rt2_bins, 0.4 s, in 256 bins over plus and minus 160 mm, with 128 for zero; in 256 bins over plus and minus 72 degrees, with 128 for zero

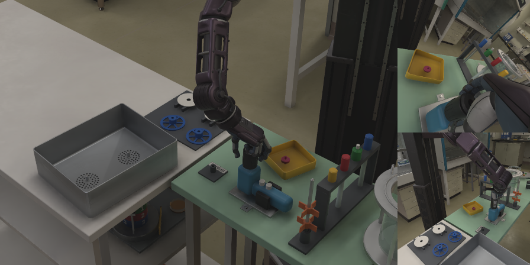R 456 -231 124, 1 0 -100, -21 98 -1, 44, tips 13 11 104, 20 68 105, 5 67 105, -8 34 55, -18 33 50. Base. Camera 1679 63 1164, -75 -26 -61, -32 95 -1

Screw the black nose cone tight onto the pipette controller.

0 128 128 128 128 128 170 155 128 134 128 127 121 128 128 124 128 128 128 128 128 128 128 128 128 128
